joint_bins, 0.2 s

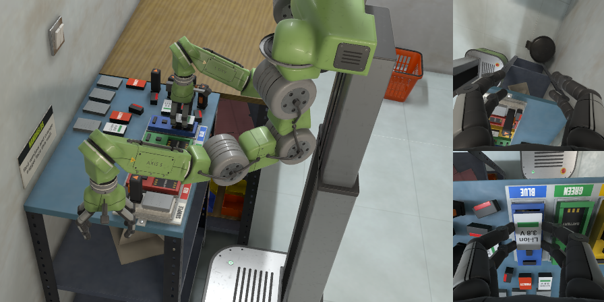R joints -5 -36 59 90 119 149 35, 374 -171 62, 0 0 -100, 1 100 0, 38, tips 18 -27 146, 18 27 146, -18 27 146, -18 -27 146. L joints 30 -15 83 48 69 -158 -126, 441 406 164, 0 0 -100, 96 27 0, 76, tips 18 46 146, 18 -46 147, -18 -46 147, -18 46 147. Torso joints 768. Base. Camera 127 1242 1226, 5 -74 -67, -99 -14 9

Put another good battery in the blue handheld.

127 131 121 130 132 123 133 46 128 128 128 128 128 128 128 128 128 128 128 128 128 128 128 128 128 128 128 155 128 128 128 128 128 128 128 128 128 128 128 128 128 128 128 128
